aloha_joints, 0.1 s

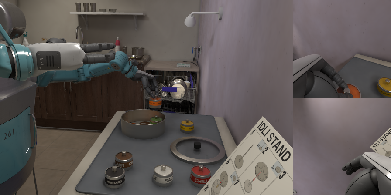R joints 60 52 0 139 -106 61 -57, 445 -158 408, 19 98 9, 98 -18 -10, 96, tips 15 -12 123, 21 106 124, 4 106 125. L joints 68 69 -42 114 -133 78 -81, 596 376 144, 44 -35 -83, -63 -78 -1, 2, tips 16 -34 124, 16 -58 125, 7 -45 63. Torso joints 212. Camera 606 -710 456, -4 96 -29, 100 5 2
[1.195, 1.209, -0.730, 1.996, -2.319, 1.363, -1.405, 0.02, 0.016, -0.034, 0.124, 0.016, -0.058, 0.125, 0.007, -0.045, 0.063, 1.046, 0.907, 0.001, 2.420, -1.857, 1.063, -1.003, 1.00, 0.015, -0.012, 0.123, 0.021, 0.106, 0.124, 0.004, 0.106, 0.125, 0.212]

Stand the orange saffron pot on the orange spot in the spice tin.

[1.122, 1.346, -0.702, 2.203, -2.260, 1.343, -1.315, 0.00, 0.017, -0.045, 0.120, 0.018, -0.048, 0.121, 0.007, -0.045, 0.063, 1.046, 0.907, 0.001, 2.420, -1.858, 1.063, -1.002, 1.00, 0.015, -0.012, 0.123, 0.021, 0.106, 0.124, 0.004, 0.106, 0.125, 0.212]
